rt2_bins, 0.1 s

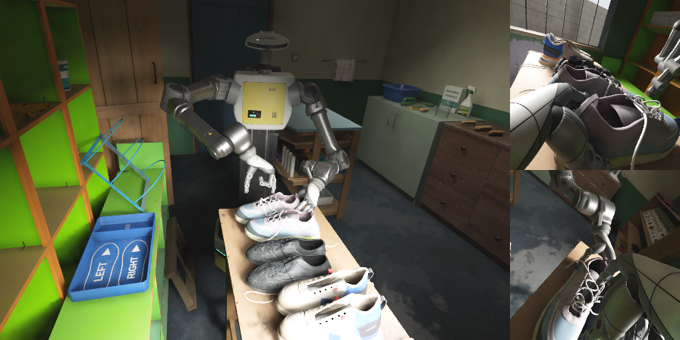R 656 -41 335, 8 -7 -99, -9 99 -7, 58, tips 10 0 134, 16 102 135, 7 47 80, -11 43 71. L 647 79 237, 6 -77 -63, -100 -7 -2, 66, tips 11 -7 134, 28 -89 135, 9 -90 135, -10 -93 131. Base. Camera 1611 -123 869, -90 6 -43, 4 100 5

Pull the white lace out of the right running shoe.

0 128 130 123 128 128 128 112 128 128 128 128 128 128 128 128 128 128 128 128 128 128 128 128 128 128 129 128 128 128 128 128 128 128 128 128 128 128 128 128 128 128
